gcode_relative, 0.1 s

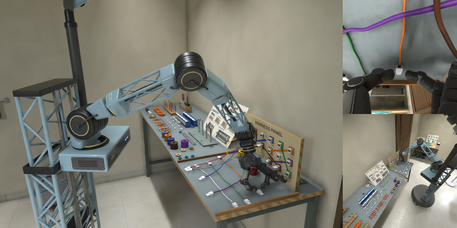R 825 74 20, 23 -36 -91, 90 43 6, 24, tips 0 -25 157, 30 125 157, 0 23 160, -30 125 157. Base. Camera 555 -997 719, -12 95 -29, 99 11 -4

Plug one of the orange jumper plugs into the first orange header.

G91 G1 X0.5 Y-0.7 Z-4.2 A0.0 B0.0 C0.0 S23.7
